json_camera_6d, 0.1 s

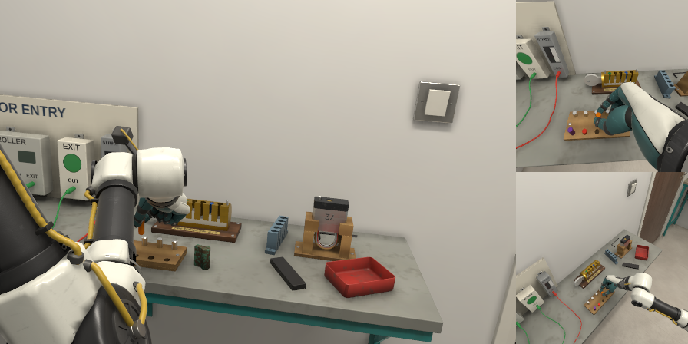R -222 92 841, -59 64 49, 46 -23 86, 1, tips 15 35 125, 16 58 126, 7 44 70, -10 41 62, -22 39 56. Base. Camera 441, 7 -95 -29
{"arm": {"position": [-0.222, 0.092, 0.841], "rotation": [-0.666, -0.729, 0.157, 0.457, -0.232, 0.859], "gripper": 0.001, "thumb": [0.015, 0.035, 0.125], "index": [0.016, 0.058, 0.126], "middle": [0.007, 0.044, 0.070], "ring": [-0.010, 0.041, 0.062], "little": [-0.022, 0.039, 0.056]}, "base": [0.000, 0.000, 0.000]}

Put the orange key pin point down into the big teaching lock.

{"arm": {"position": [-0.189, 0.058, 0.864], "rotation": [-0.671, -0.727, 0.146, 0.442, -0.234, 0.866], "gripper": 0.000, "thumb": [0.016, 0.040, 0.123], "index": [0.017, 0.052, 0.125], "middle": [0.007, 0.044, 0.068], "ring": [-0.010, 0.042, 0.061], "little": [-0.021, 0.040, 0.056]}, "base": [0.000, 0.000, 0.000]}
